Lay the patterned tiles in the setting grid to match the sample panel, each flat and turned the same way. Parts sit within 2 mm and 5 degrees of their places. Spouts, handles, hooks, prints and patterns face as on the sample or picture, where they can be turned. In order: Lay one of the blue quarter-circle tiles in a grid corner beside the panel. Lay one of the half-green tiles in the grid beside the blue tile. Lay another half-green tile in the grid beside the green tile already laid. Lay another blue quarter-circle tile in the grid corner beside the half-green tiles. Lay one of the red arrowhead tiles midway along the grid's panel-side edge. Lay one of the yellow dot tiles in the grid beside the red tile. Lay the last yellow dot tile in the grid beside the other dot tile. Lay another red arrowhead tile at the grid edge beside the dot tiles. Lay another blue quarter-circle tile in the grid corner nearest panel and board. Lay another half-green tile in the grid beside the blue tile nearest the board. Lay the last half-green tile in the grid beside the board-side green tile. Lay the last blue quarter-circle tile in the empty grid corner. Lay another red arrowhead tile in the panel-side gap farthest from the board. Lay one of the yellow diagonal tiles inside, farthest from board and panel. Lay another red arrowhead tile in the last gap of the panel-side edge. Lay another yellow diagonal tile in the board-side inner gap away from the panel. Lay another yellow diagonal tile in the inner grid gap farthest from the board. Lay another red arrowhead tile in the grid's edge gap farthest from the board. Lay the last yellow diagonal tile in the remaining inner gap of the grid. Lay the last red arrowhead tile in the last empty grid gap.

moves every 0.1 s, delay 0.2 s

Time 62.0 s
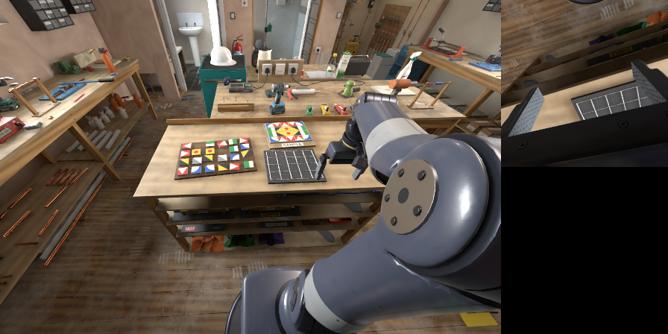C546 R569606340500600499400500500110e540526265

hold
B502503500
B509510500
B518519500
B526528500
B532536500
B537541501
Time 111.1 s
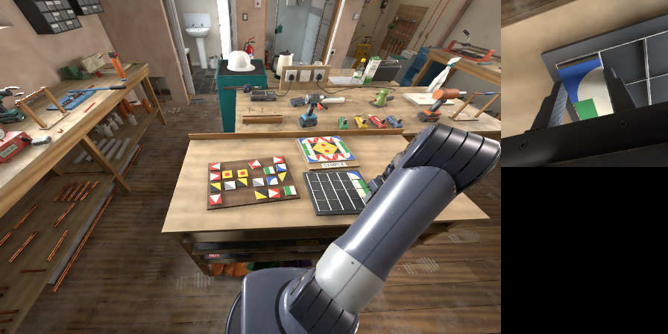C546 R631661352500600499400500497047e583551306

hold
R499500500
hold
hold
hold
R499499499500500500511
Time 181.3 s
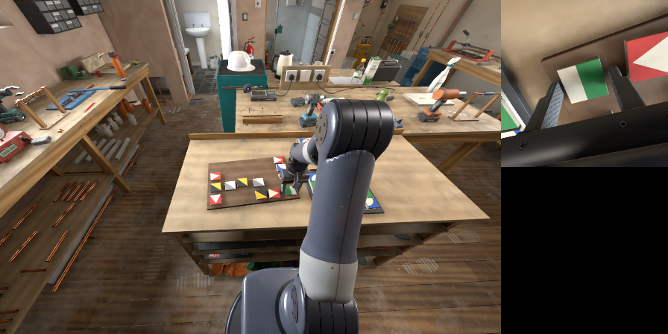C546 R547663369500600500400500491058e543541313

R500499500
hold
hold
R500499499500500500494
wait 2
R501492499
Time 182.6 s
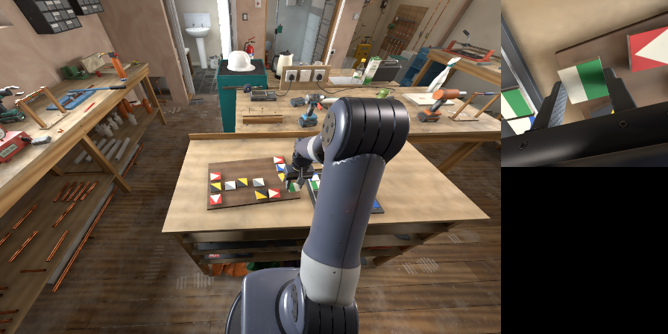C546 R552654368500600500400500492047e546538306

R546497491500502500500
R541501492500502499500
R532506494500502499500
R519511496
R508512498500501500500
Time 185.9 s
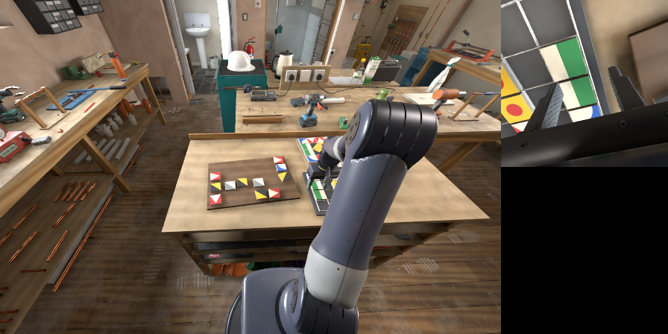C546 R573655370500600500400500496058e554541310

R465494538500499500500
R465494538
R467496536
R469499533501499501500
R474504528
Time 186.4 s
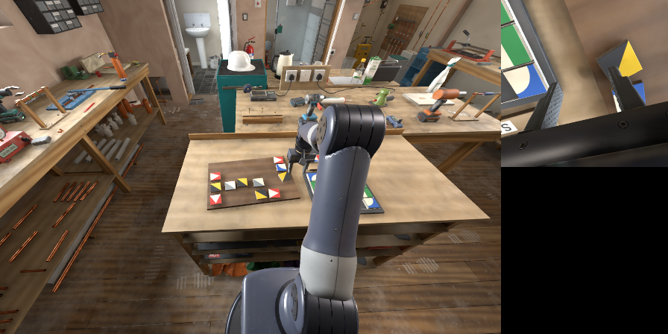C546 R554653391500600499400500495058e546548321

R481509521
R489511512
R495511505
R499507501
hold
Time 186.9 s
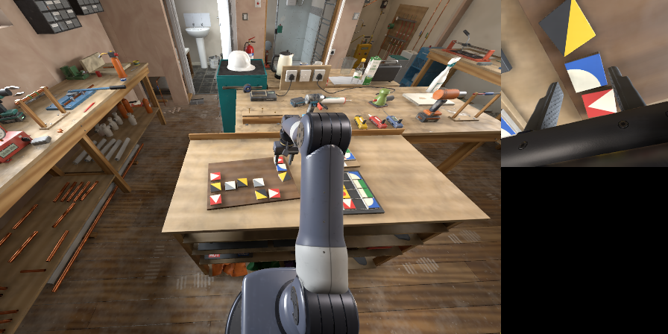C546 R542656404500600500400500494058e540557330

hold
hold
hold
R501505499
R501510500500499499500
R501511500
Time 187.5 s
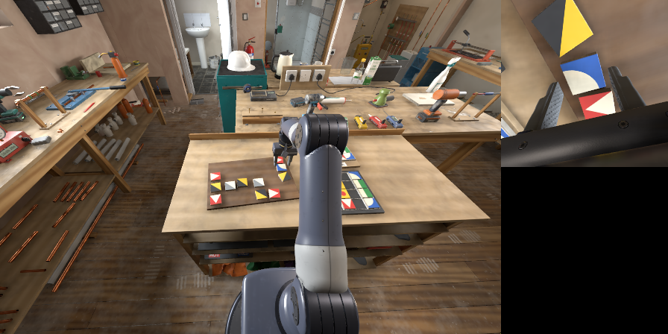C546 R541658405500600500400500494058e540558331

R500507499500500500500
R500504499
R500502499
R500501499
R500500499500500500485
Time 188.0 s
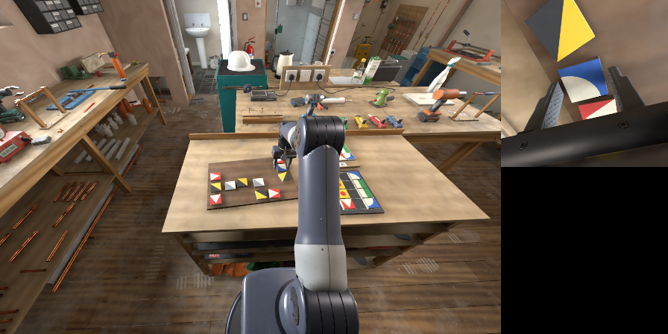C546 R541663405500600500400500493058e540560333

hold
hold
hold
hold
R501499499500500500494
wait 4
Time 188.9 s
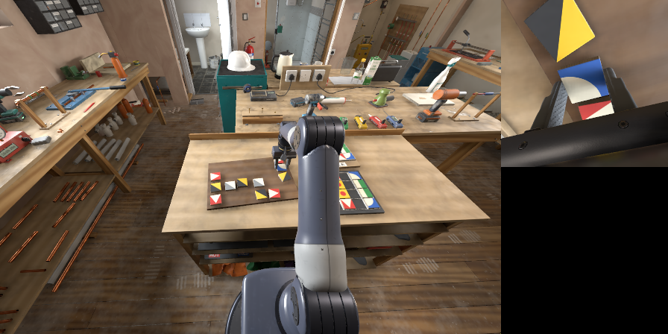C546 R542663405500600500400500493047e540561333

hold
hold
R501499498
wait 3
R501493499
R502485497
R506479490
R511478483
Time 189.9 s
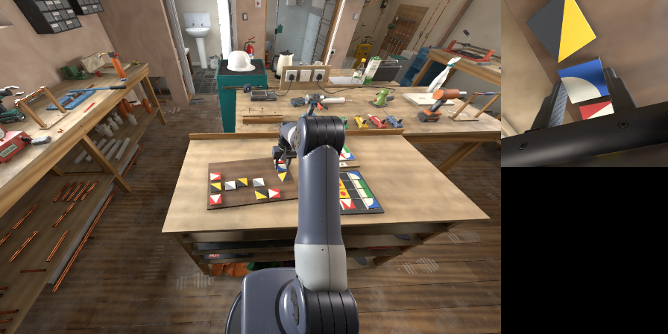C546 R542661405500600500400500493047e540559332

R518484473
R524491465500501500500
R528496460
R530498457
R530498456
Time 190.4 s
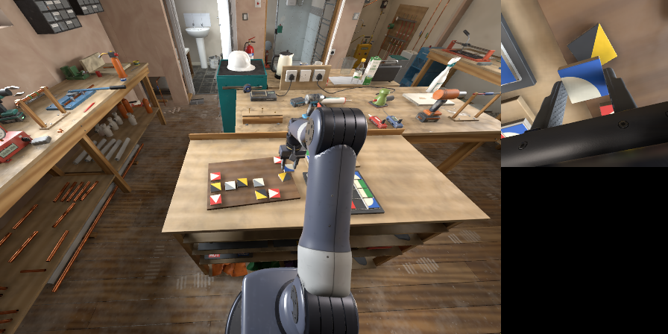C546 R549654394500600500400500494047e543549323

R530497456499501500500
R530497456
R530498457
R529499458
R527500461
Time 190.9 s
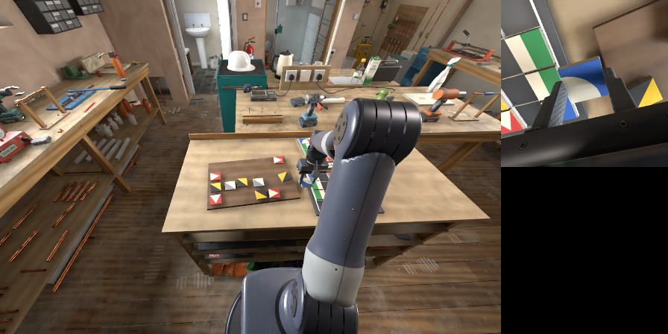C546 R565653370500600500400500495047e550539308

R523503467500501499500
R518507475
R511510484499501500500
R505511492
R502507496
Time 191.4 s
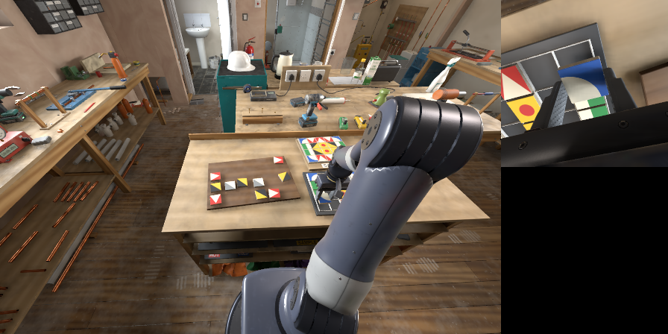C546 R578654351500600500400500496047e555535298

hold
hold
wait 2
R500500500
R499500501
R499500501
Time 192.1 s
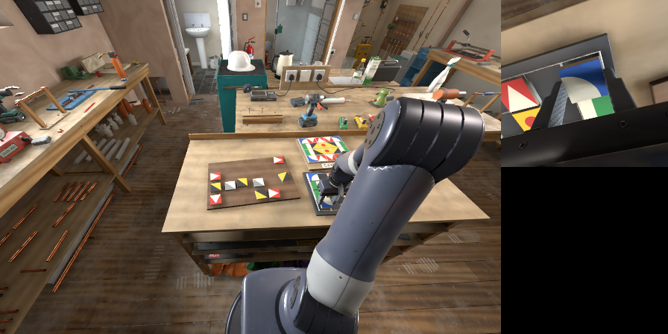C546 R580657349500600499400500497047e556536299

R500500500
hold
hold
R500503500
R501507500
R501508500
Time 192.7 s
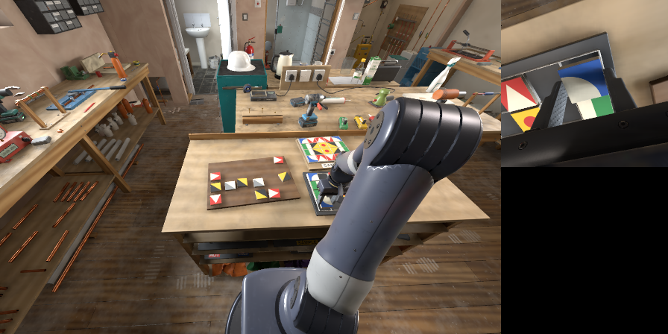C546 R580658349500600499400500497047e556536300

R500507500
R500506500
R500504499
R500503499
hold
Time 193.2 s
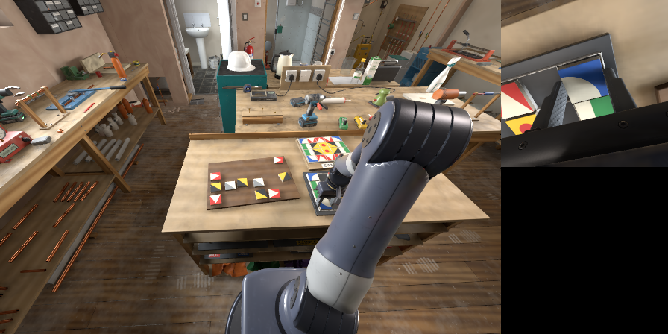C546 R580662350500600499400500497047e557537302

R500500500
R500500500
hold
hold
R500500500500500500511
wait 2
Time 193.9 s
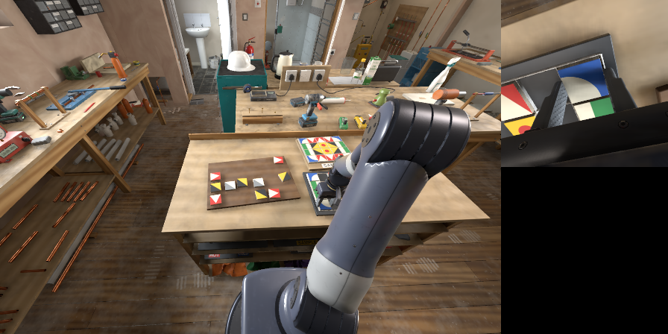C546 R580663350500600499400500497053e558538303

hold
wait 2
R499493500
R498487503
R493483511
R488484519
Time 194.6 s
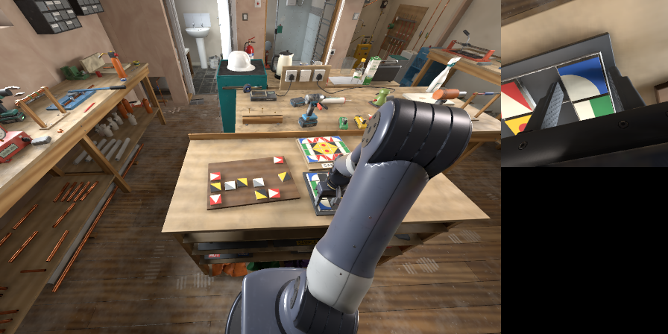C546 R579661350500600499400500497058e557537303

R482489529
R478495536
R475497542501501500500
R474497544
R473497544
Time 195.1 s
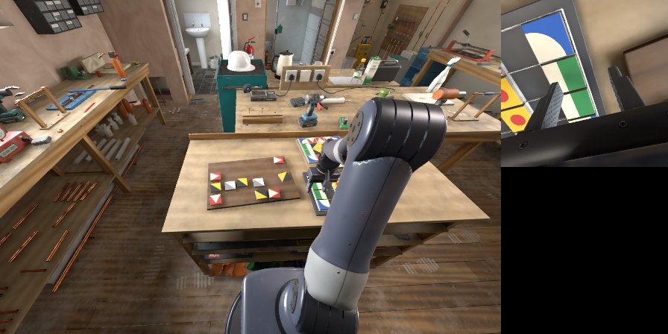C546 R571655365500600499400500497058e553538306

R473496544
R473495544500501501500
R473496544
R473497544
R474497543
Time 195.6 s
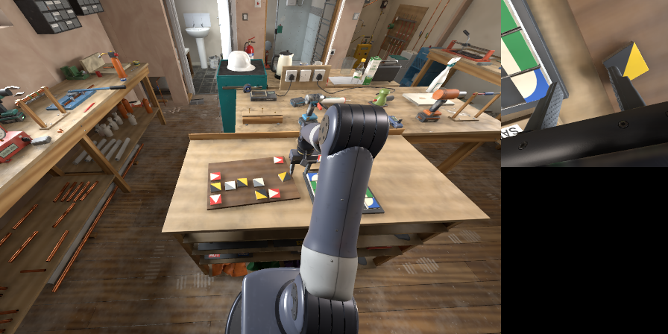C546 R556653390500600499400500498058e547547319

R475498541501501500500
R477500539
R481504532
R485509525
R491511515
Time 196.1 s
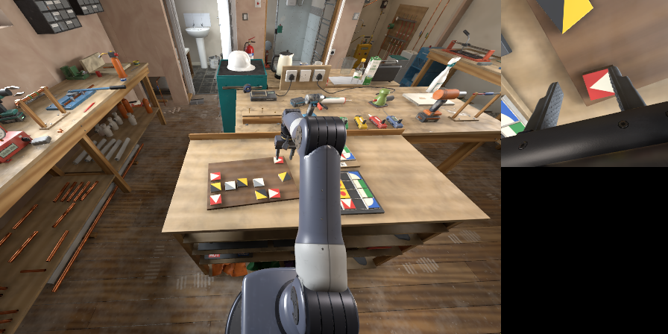C546 R542653414500600499400500499058e540564336

R496511507501501501500
R499506501
R501501499501500500500
R501499499
hold
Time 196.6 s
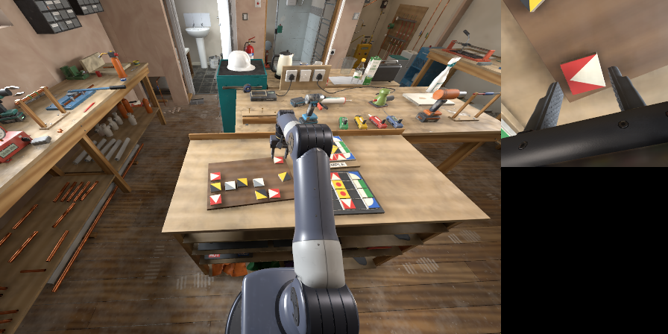C546 R539658419500600500400500500058e539570339

R500500499
R501505500
R501510500
R501511500
R500508499
R500504499
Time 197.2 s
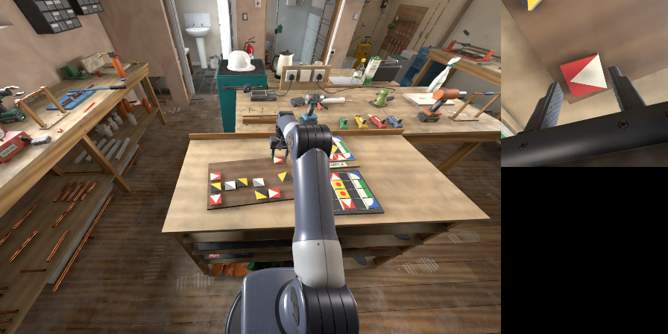C546 R539661419500600500400500500058e539571341

R500502499
hold
hold
R501499499500500500485
hold
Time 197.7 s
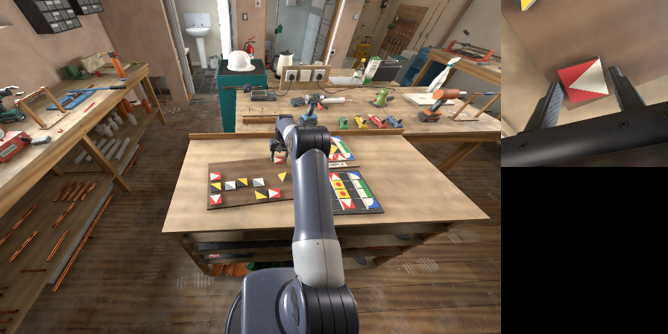C546 R539663419500600500400500500058e539572341

hold
hold
hold
R500499499500500500494
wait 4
R501499499
hold
hold
hold
R501494499
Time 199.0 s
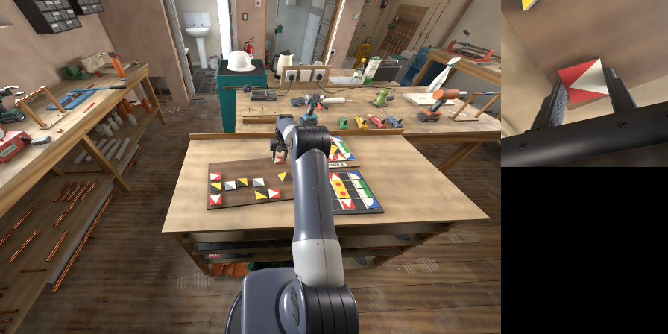C546 R540663419500600500400500500047e539572341

R502488498
R506483497500504500500
R511481495500509500500
R520483492500514500500
R528486489500517500500
R533493487500517501500
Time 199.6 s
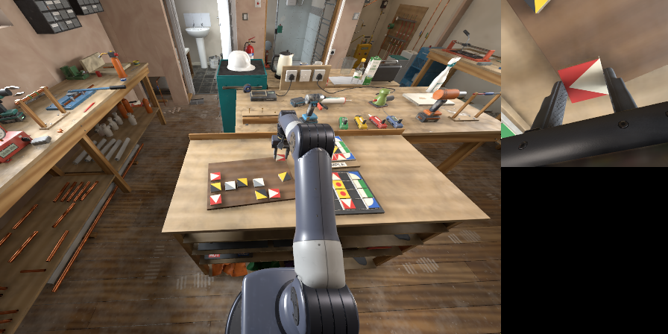C546 R542657418500600500400500507047e540568339

R537497486500518500500
R538499486500518500500
R537498486500518500500
R537499485500518500500
R536499485500518499500
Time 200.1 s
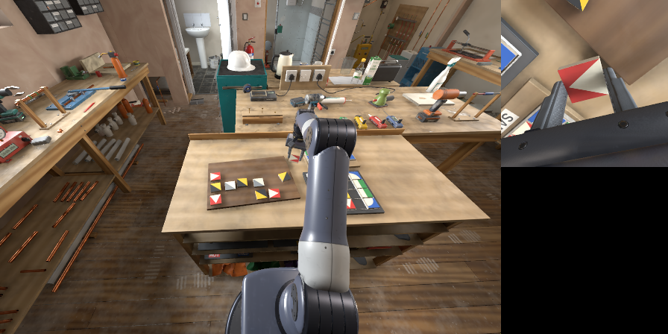C546 R560653411500600500408500539047e549562334

R537498486500518499500
R537498486500517500500
R537499485500517500500
R537499485501518500500
R537498486501518500500
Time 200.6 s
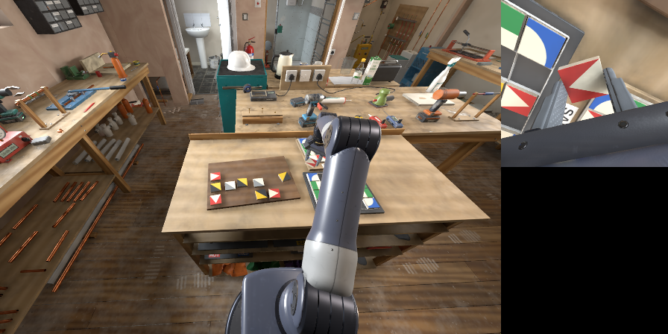C546 R580653404500600500426500568047e558560330

R537498486500518500500
R536499485500518499500
R537499485500518499500
R535499486500517500500
R532502487500518500500
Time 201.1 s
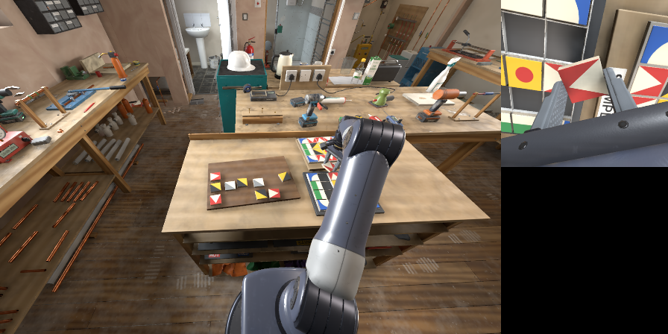C546 R600653396501600501454500589047e568559326

R526505489500518500500
R520508492500517500500
R513509495500515499500
R506509497500511499500
R501505498500506500500
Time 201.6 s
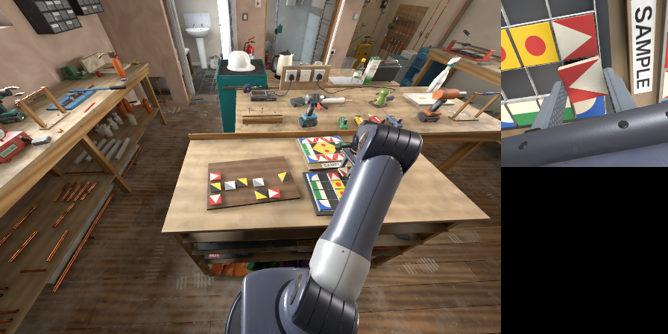C546 R616655390501600500486500599047e576562324

hold
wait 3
R499499499
hold
hold
hold
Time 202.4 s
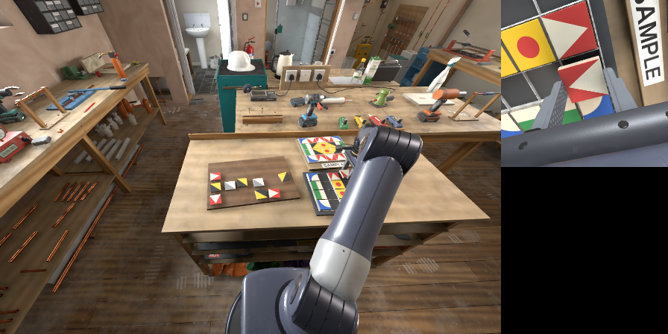C546 R617658390501600500497500600047e577563325

R499502499
R499505500
R499507500
R499506500
R499505499
R500504499
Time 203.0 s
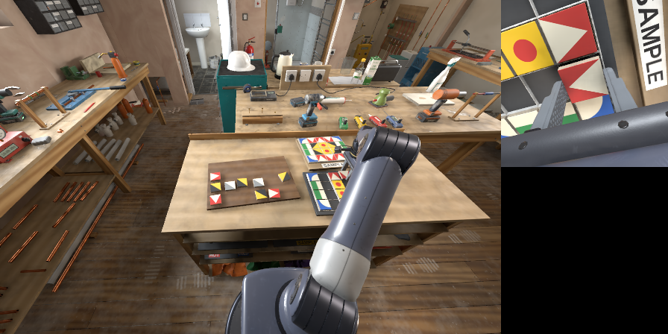C546 R617660390501600500497500600047e577564325

R500502499
R500501499
hold
hold
hold
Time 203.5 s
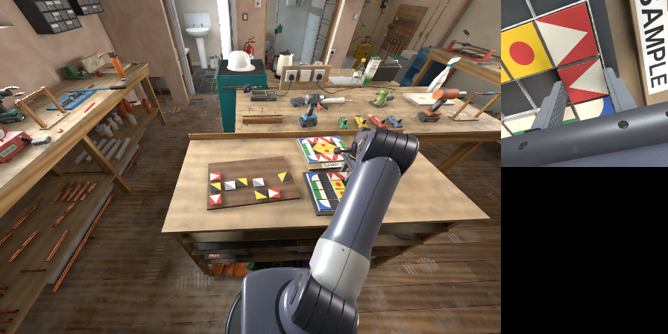C546 R617662390501600500497500600047e577565326

R500499499500500499511
hold
hold
hold
hold
hold
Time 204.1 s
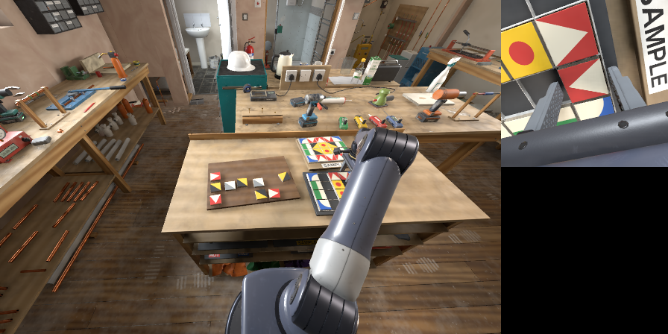C546 R617662390502600500497500600058e577565326

R498493500
R495487500
R488483499501499500500
R479483498501497500500
R468488499500496501500
R460494499500495501500
R455497499500495500500
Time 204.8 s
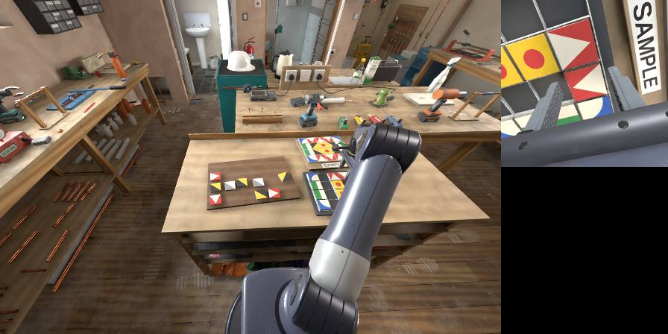C546 R612656390502600501495499600058e573560324

R452496499500495500500
R451496499500495501500
R452496499500495501500
R452495499500495500500
R452495499499495500500
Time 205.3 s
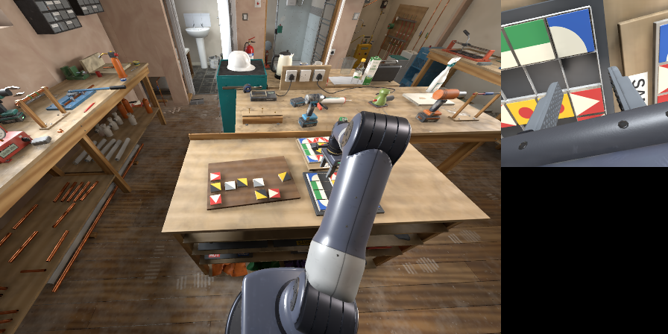C546 R588654390501600501485500599058e561552322

R452496499500495501500
R452497499500495501500
R454498498500495501500
R458501499500495501500
R465505499500495501500
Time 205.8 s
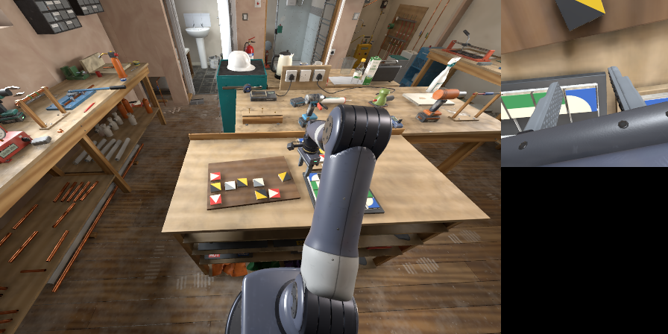C546 R561652390501600500476500597058e549548320

R473509499500495501500
R484511499500496501500
R493510499500497500500
R498506499500498500500
R500502499
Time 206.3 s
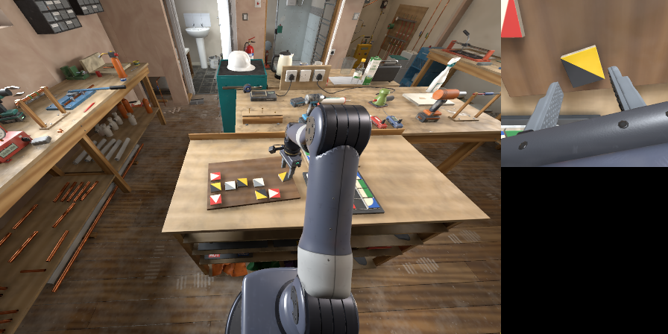C546 R544656390500600500467500594058e541548321

hold
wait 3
R501499500
hold
hold
hold
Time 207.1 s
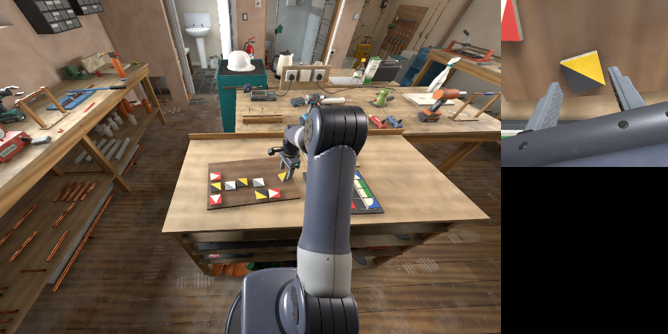C546 R544657390500600500465500594058e541549322

R501506499
R501512498
R500512498
R500508499
R500505499
R500502499
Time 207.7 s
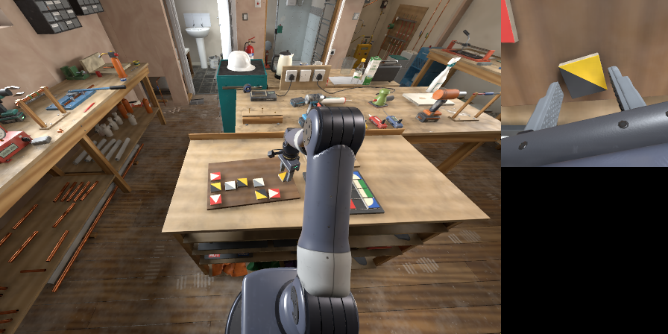C546 R544661390500600500465500594058e541550324

hold
R501500499500500500485
hold
hold
hold
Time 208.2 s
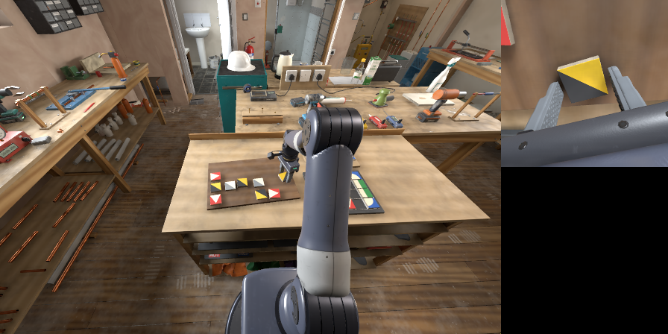C546 R544663390500600500465500594056e541551325

hold
R500499499500500500494
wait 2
R501492499
R503485499
R510480496500501500500
R519479493500503500500
